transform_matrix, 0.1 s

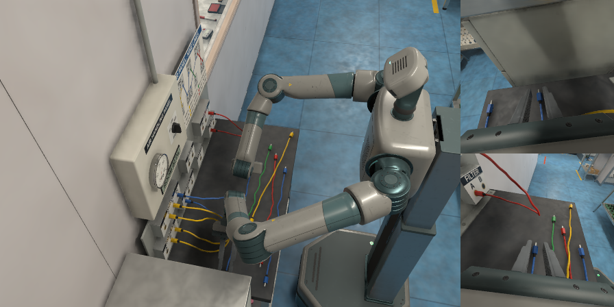R 568 -144 60, 0 -71 -71, -100 -1 1, 29. L 565 375 61, 0 71 -71, 100 0 0, 30. Base. Camera 325 1038 1515, 18 -63 -75, -97 -23 -4
right matrix: 0.008 -1.000 0.000 0.568 -0.706 -0.005 -0.708 -0.144 0.708 0.006 -0.706 0.060; gripper: 0.029
left matrix: -0.005 1.000 0.000 0.565 0.707 0.003 0.707 0.375 0.707 0.004 -0.707 0.061; gripper: 0.030
base: 0.000 0.000 0.000

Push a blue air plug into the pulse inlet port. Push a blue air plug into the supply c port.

right matrix: 0.008 -1.000 0.000 0.569 -0.706 -0.006 -0.708 -0.144 0.708 0.005 -0.706 0.036
left matrix: -0.005 1.000 0.001 0.566 0.707 0.003 0.707 0.376 0.707 0.004 -0.707 0.036
